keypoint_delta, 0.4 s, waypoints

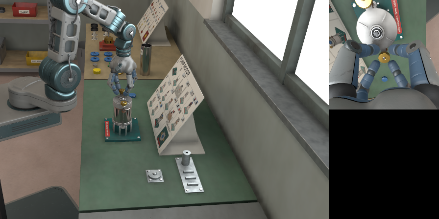R -120 744 1422, 0 100 0, -62 0 79, 33, tips 0 -26 157, 26 0 157, 0 26 157, -26 0 157. Base. Camera 919, 4 50 86, 100 -8 0

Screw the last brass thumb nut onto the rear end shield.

R500500500504499510495499490t500500500i500500500m500500500r500500499 B500500501
